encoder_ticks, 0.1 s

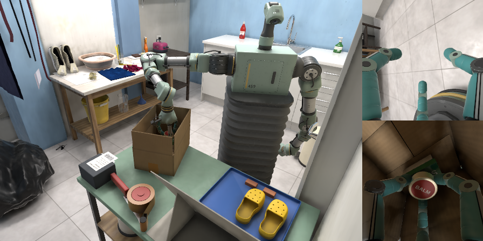R joints 101 98 -122 133 -131 96 -14, 228 -443 869, -9 1 -100, -92 -37 8, 44, tips 0 -29 146, 26 15 146, -26 15 146. L joints -11 23 -108 32 -83 36 58, -312 292 454, -78 -12 -61, 19 89 -42, 80, tips 0 48 147, 41 -24 146, -42 -24 146. Torso joints 377. Base. Camera 1233 -235 1544, -86 -12 -50, -15 99 1
3202,3164,659,3558,557,3137,1884,44,0,-29,146,26,15,146,-26,15,146,1921,2308,823,2417,1104,2460,2709,80,0,48,147,41,-24,146,-42,-24,146,377,0,0,2048

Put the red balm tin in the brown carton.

3193,3160,645,3554,554,3110,1898,31,0,-30,146,27,15,146,-27,15,146,1920,2309,823,2417,1104,2459,2710,80,0,48,147,41,-24,146,-42,-24,147,377,0,0,2048
